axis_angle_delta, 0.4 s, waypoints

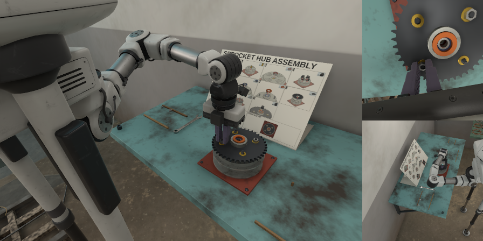R 474 -271 105, 1 0 -100, -19 -98 0, 12. Base. Camera 3 -415 500, 71 44 -55, 47 -88 -9

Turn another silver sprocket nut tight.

position: 0.0 0.0 0.0; rotation: 0.00 0.00 -1.00 51.7; gripper: 0.0
base: 0.0 0.0 0.0
